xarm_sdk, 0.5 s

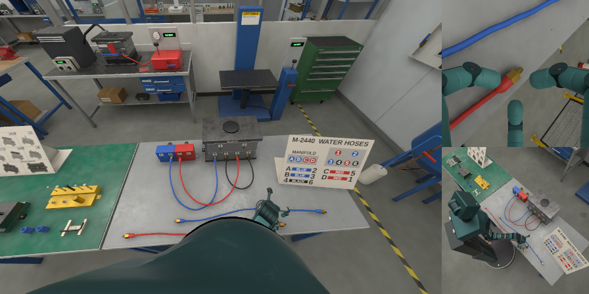R 341 -215 52, 7 -64 -76, -63 -62 47, 36, tips 0 -27 137, 22 13 137, -22 13 137. Base. Camera 106 16 819, 61 14 -78, 22 -98 0
arm.set_servo_cartesian([341.5, -215.0, 51.5, 148.5, -26.5, -30.1])
arm.set_gripper_position(204)
arm.move_thumb(0.0, -26.5, 137.3)
arm.move_index(22.4, 13.0, 136.8)
arm.move_middle(-22.3, 12.9, 136.8)
base.move(0.0, 0.0, 0.0)

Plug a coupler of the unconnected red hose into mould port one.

arm.set_servo_cartesian([312.3, -209.1, 50.0, 158.1, -32.9, -30.1])
arm.set_gripper_position(201)
arm.move_thumb(0.0, -25.0, 136.4)
arm.move_index(22.3, 13.0, 136.9)
arm.move_middle(-22.6, 12.6, 136.8)
base.move(0.1, 0.0, 0.0)
